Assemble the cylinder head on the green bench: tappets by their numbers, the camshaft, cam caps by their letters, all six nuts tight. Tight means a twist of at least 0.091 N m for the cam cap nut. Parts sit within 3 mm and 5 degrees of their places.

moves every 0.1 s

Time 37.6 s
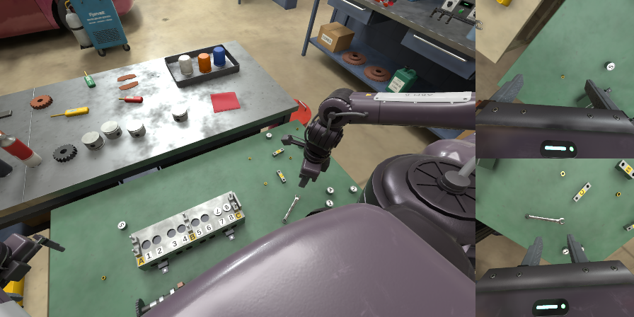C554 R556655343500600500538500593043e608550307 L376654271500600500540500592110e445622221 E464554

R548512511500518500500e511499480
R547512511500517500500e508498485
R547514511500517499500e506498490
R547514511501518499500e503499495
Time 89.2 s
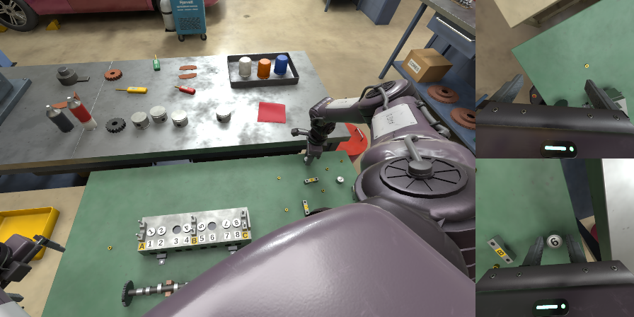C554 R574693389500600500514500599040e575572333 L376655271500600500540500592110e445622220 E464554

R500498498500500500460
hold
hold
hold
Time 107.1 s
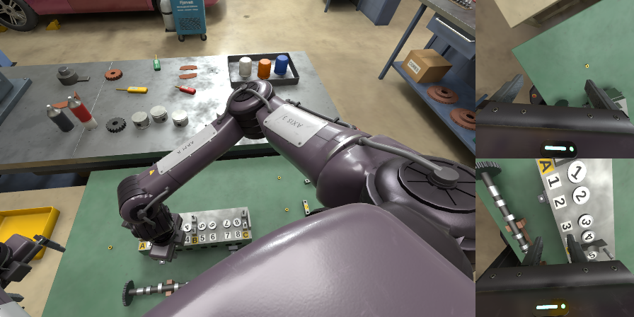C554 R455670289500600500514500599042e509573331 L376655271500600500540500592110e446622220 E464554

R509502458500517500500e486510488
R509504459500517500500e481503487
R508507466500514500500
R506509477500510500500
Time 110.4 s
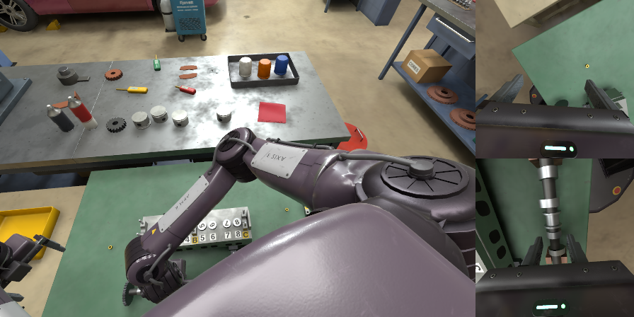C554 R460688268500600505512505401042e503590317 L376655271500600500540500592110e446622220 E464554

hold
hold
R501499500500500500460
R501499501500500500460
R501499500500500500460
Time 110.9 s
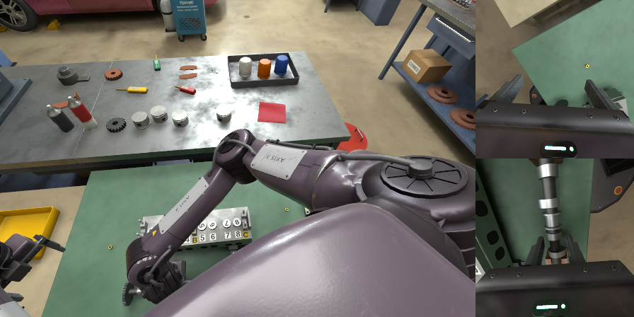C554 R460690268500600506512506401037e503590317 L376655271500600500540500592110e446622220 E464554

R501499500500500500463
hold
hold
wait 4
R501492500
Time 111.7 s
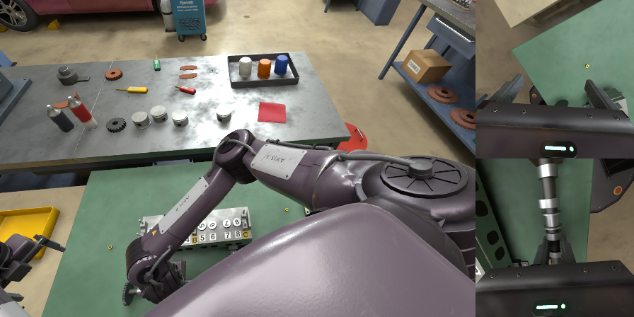C554 R460690268500600505512505401017e503590317 L376655271500600500540500592110e446622220 E464554

R501484499498500500500
R500474498497500500500
R502467498498499500500e500486510
R501469498498499500500e496482510
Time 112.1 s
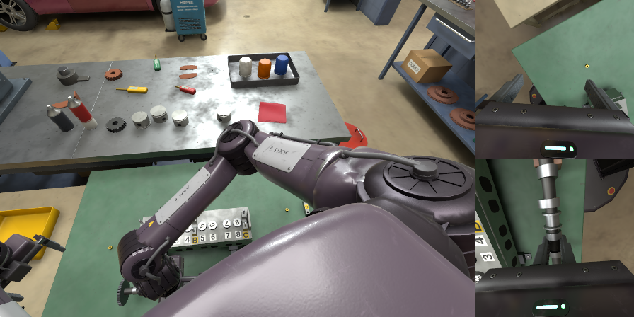C554 R460681267500600502512502401017e504587320 L376655271500600500540500592110e446622220 E464554

R501477499497500500500e494480508
R501487499e496487505
Re498495501
hold
hold
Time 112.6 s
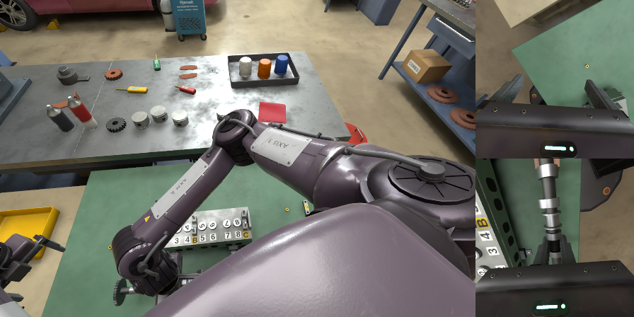C554 R460676267500600500512500401017e502582322 L376655271500600500540500592110e446622220 E464554

hold
hold
R501492506
R500487514e503489508
R498480523e502475514
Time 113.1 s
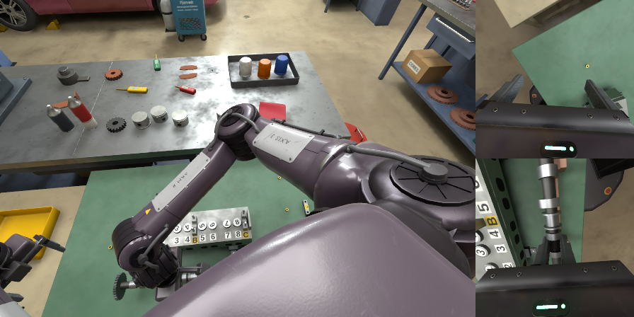C554 R460674270500600500512500401017e503580324 L376655271500600500540500592110e446622220 E464554

R498475530e505470517
R498474534e511474517
R498475534e513477515
R497475535e510471513
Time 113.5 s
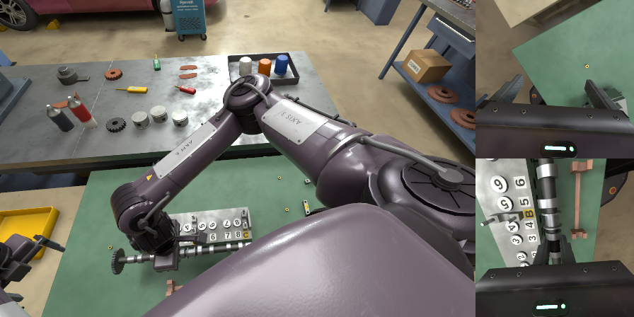C554 R458663286500600500512500401017e508569331 L376655271500600500540500592110e446622220 E464554

R497477536e510470512
R497485537e512479510
R497494537e512491507
R499501531e508497504
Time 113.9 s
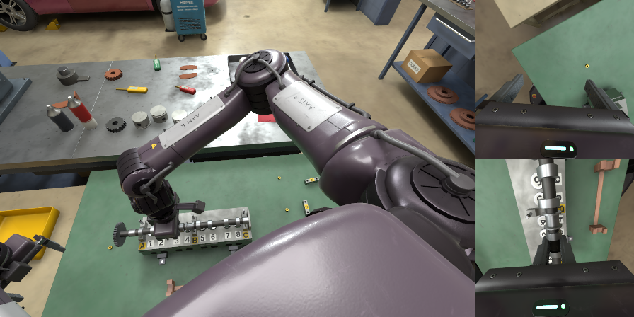C554 R456660303500600500512500401017e513560336 L376655271500600500540500592110e446622220 E464554

R500505522e503501501
R500509510e500505499
R500510502e500511498
R501505499
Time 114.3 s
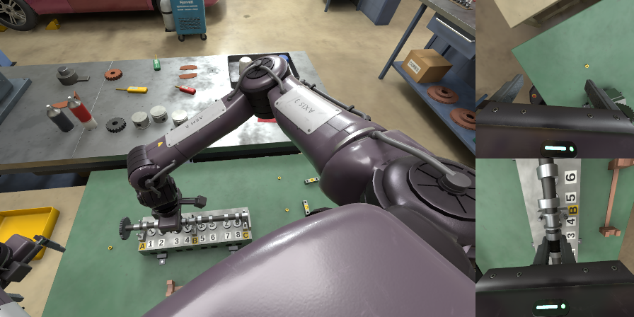C554 R455666307500600500512500401017e515563336 L377655270500600500540500592110e447622220 E464554

hold
hold
hold
R501499498
R501503498
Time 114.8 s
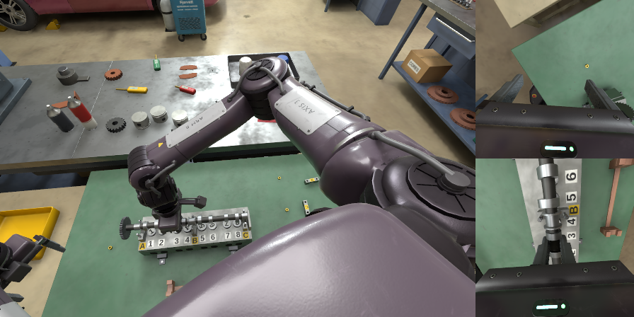C554 R455666307500600500512500401017e515564336 L377655270500600500540500592110e446622220 E464554

R501505498
R501505499
R502506499
R502505499
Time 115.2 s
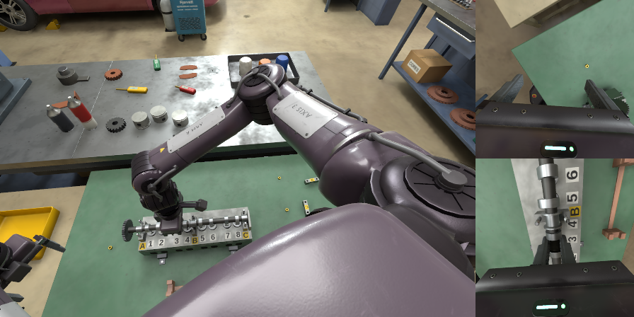C554 R455671307500600500512500401017e514566335 L377655270500600500540500592110e446622220 E464554

R501504499
R501503499
R501500499
R501497499500499500500
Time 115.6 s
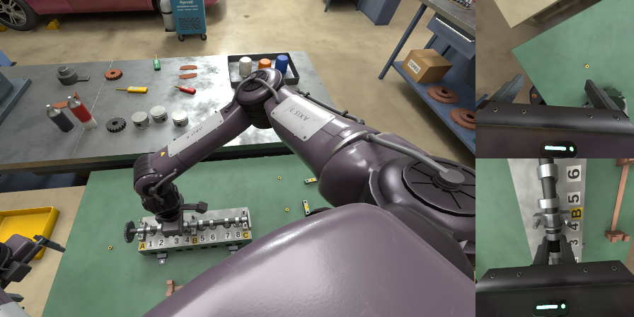C554 R455673307500600500512500401017e513568335 L376655271500600500540500592110e446622220 E464554

hold
hold
R501501499500499500523
hold
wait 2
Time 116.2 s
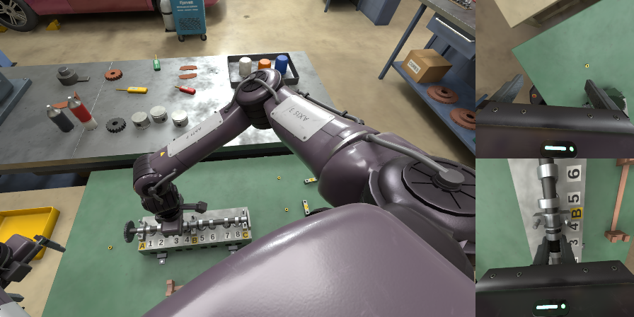C554 R455673307500600500512500401021e513568335 L376655271500600500540500592110e446622220 E464554

hold
hold
R502494500
R502486500
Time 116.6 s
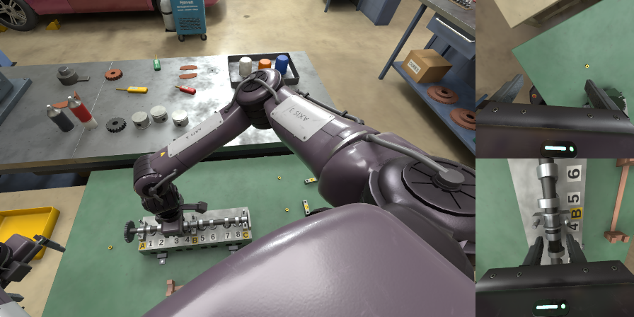C554 R455673307500600500513500401040e513568335 L376655271500600500540500592110e446622220 E464554

R503474500500501500530
R506460500e508478508
R516454503e516471511
R530458506e529473513
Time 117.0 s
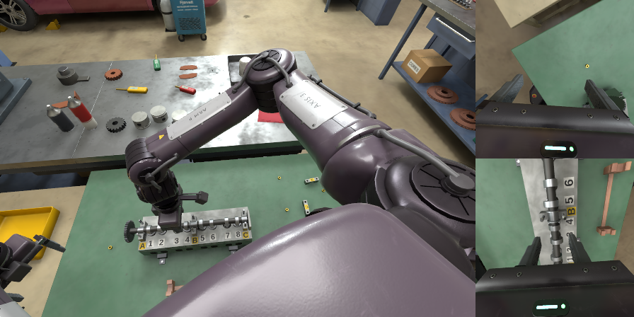C554 R457660307500600500512500401048e518558339 L376655271500600500540500592110e446622220 E464554

R541465508500501500500e538470513
R547473510e544473510 Le497501502
R551481511e549482506
R553488511500501500500
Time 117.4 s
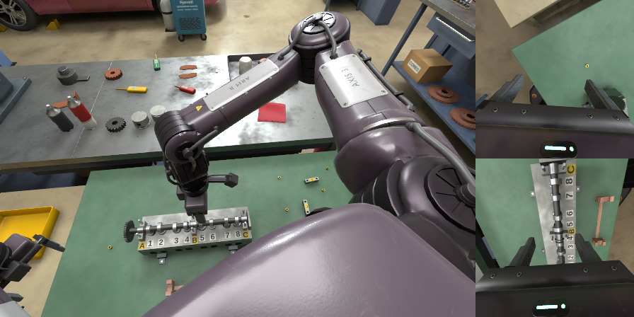C554 R478644313500600500511500401070e538547343 L376654271500600500540500592110e446622220 E464554

R553493511
R554496512500501499500
R554499512500502499500
R554503511
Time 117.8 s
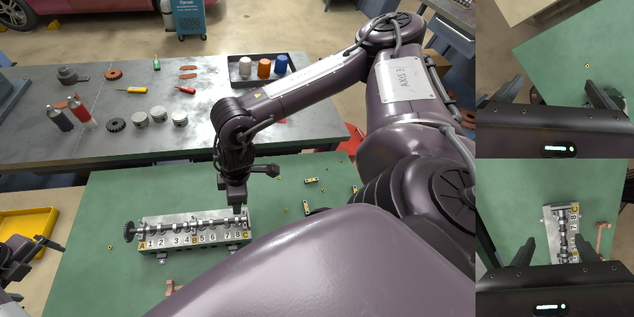C554 R501643318500600500509500400070e566547340 L376655271500600500540500592110e446622220 E464554

R553508510500501500500
R551514510
R550518510500501499500
R550520511500502499500
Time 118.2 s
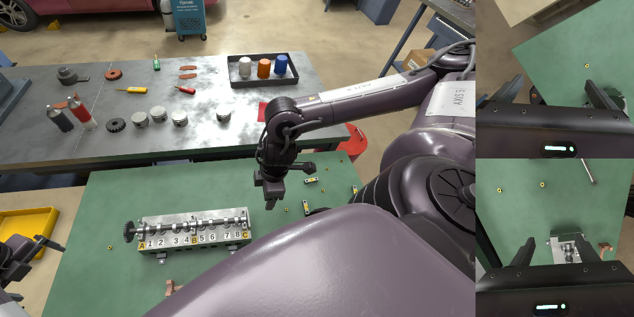C554 R524649324500600500508500400070e592551326 L376654271500600500540500592110e445622220 E464554

R549520510
R549521510501501500500
R549521510
R549522510500501500500
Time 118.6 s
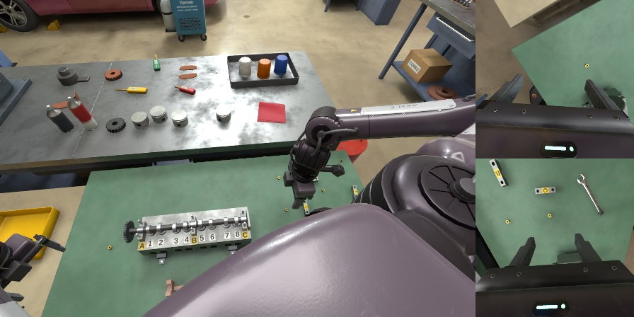C554 R546659329500600500506500400070e607552308 L376654271500600500540500592110e445622220 E464554

R545526509
R538532508
R527538506501501499500
R513541503e484502529
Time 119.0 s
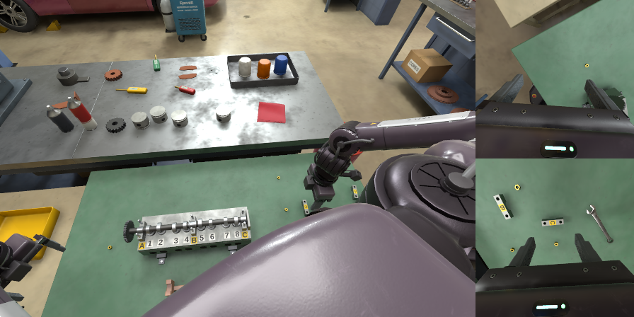C554 R562671334500600499504500400070e608551306 L376654271500600500540500592110e445622220 E464554

R504536500
R500527498
R499515498
R500505498
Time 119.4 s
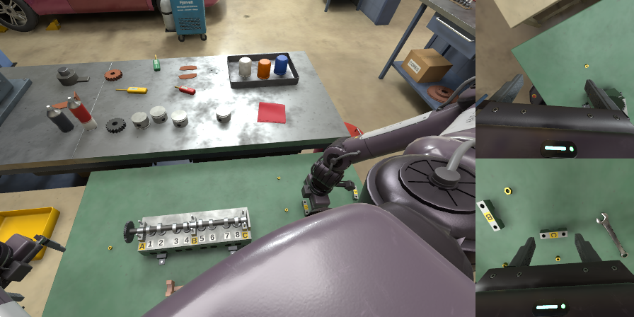C554 R564687334501600500504500400070e602554315 L376655271500600500540500592110e445622220 E464554

hold
hold
hold
hold
R499499499
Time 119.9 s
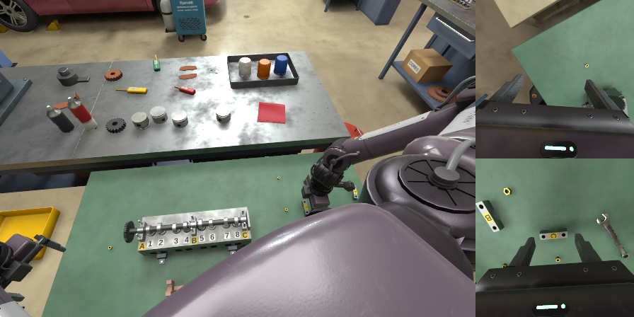C554 R564687334500600500504500400070e602554316 L376655271500600500540500592110e445622220 E464554

R498499498
hold
hold
hold
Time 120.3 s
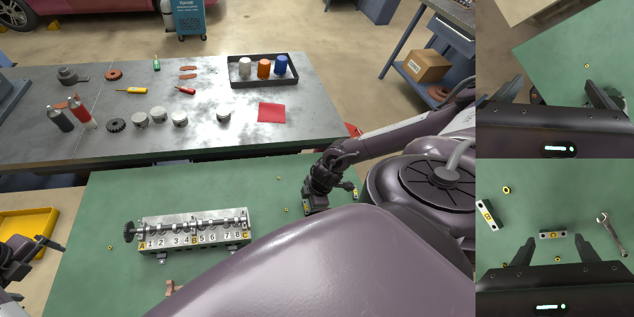C554 R564687334500600500504500400070e601554316 L376655271500600500540500592110e445622220 E464554

R500503500500499500500
R501508501
R502512501
R501514500
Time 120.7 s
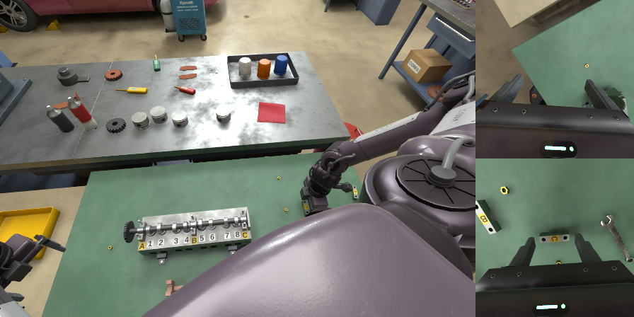C554 R564691334500600500505500400070e599555319 L376655271500600500540500592110e445622220 E464554

R500513499e492508507
R500510499
hold
R499500499
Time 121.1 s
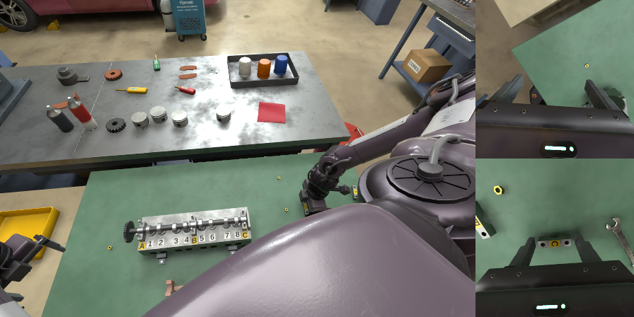C554 R564695334500600500505500400070e596558321 L376655271500600500540500592110e445622220 E464554

R500499499500500501460
R500499499500500501460
R500499499500500500460
hold
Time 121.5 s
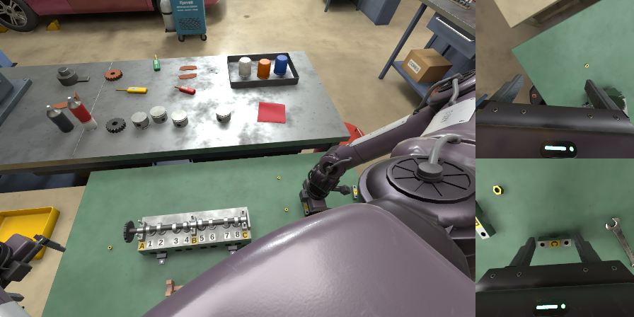C554 R564695334500600500505500400062e596558321 L376655271500600500540500592110e445622220 E464554

R500499499
R500499499501500500460
R500499499501500500490
R500499499500500500490
R500499499500500500490
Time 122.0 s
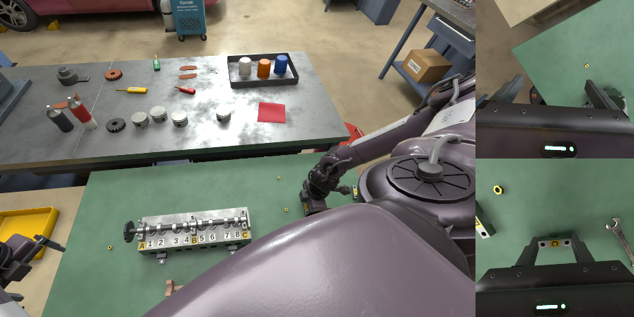C554 R564695334500600500505500400056e597558321 L376655271500600500540500592110e445622220 E464554

hold
hold
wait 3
R498492498500499500500
R495483497500498500500
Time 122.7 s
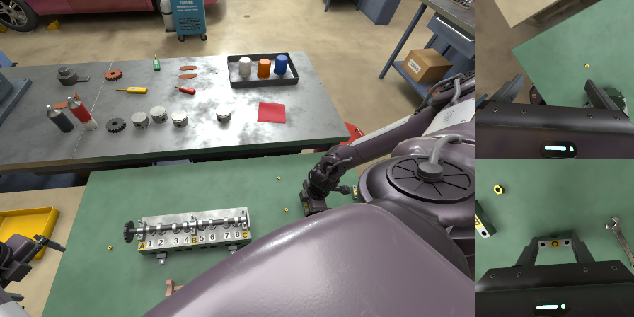C554 R564694334500600500505500400056e597557320 L376655271500600500540500592110e445622220 E464554

R483476493500493500500
R471471489500488500500
R463469486500486499500
R460469485500485500500
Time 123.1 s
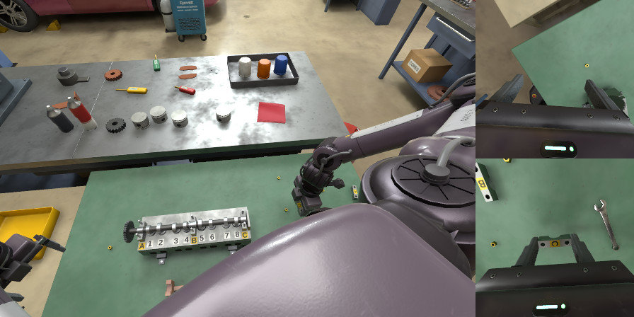C554 R552682330500600500521500402056e600555317 L376655271500600500540500592110e445622220 E464554

R459470485500484500500
R459470485500483500500
R459471485500483500500
R458472485500484500500
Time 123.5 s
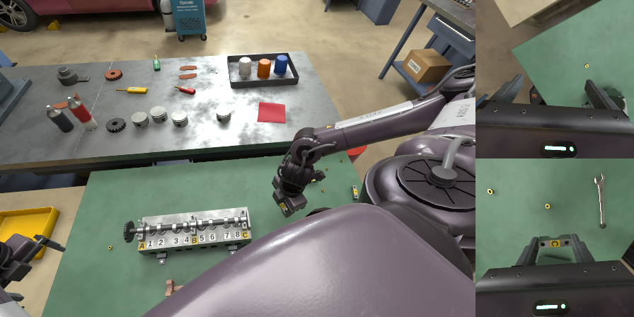C554 R535668324500600500545500411056e596555322 L376655271500600500540500592110e445622220 E464554

R458473485500484500500
R458474484500483500500
R457478484500483500500
R459483484500484500500
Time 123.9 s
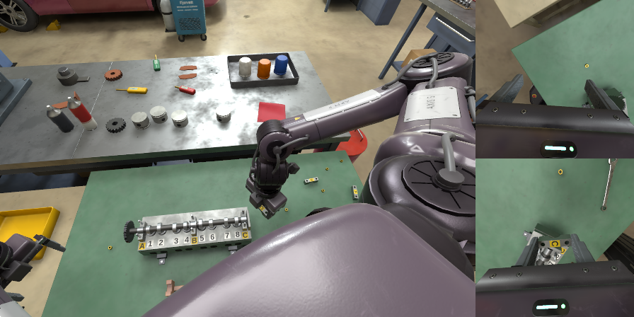C554 R518658318500600500564501423056e581558333 L376655271500600500540500592110e445622220 E464554

R466490486500487500500
R476497490500490500500e467501514
R487506495500495500500e480502508
R496512497500495500500
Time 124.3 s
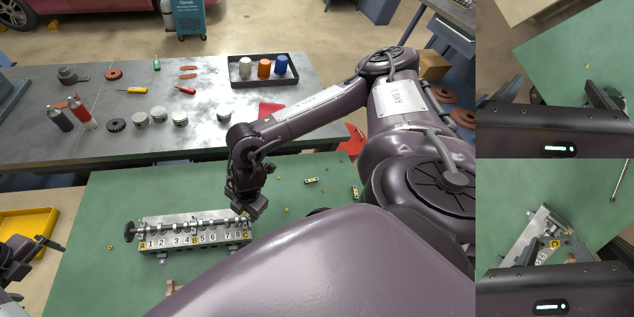C554 R505656313500600500577500437056e568559339 L376655271500600500540500592110e446622220 E464554

R500509498500478500500
R500502500500458500500
R500499500500450500500
R500499499500450500500e497494502
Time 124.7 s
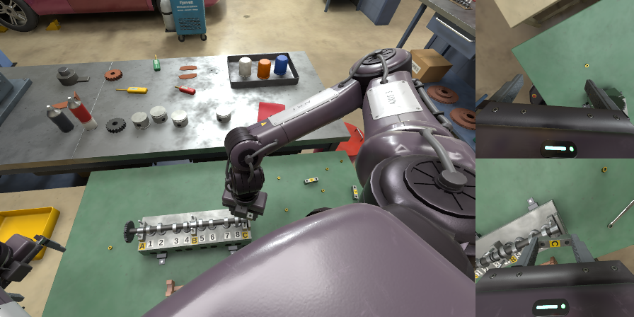C554 R504659313500600500599500485056e566560339 L376655271500600500540500592110e446622220 E464554

R500499499500450500500
R500499499500449500500
R501499499500449500500
R501500499500449500500
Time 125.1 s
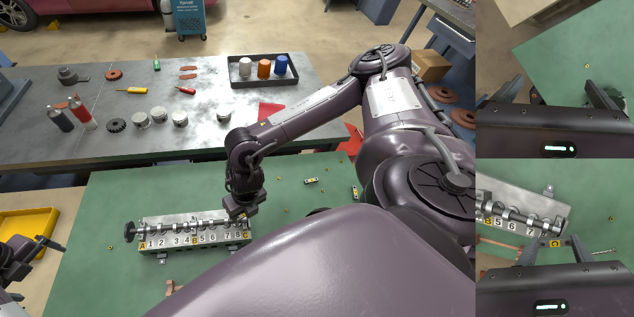C554 R505659313500600500581500559056e565558340 L376655271500600500540500592110e446622220 E464554

R500500499500449500500
R500499499500449500500
R500499499500449500500
R500499498500453500500
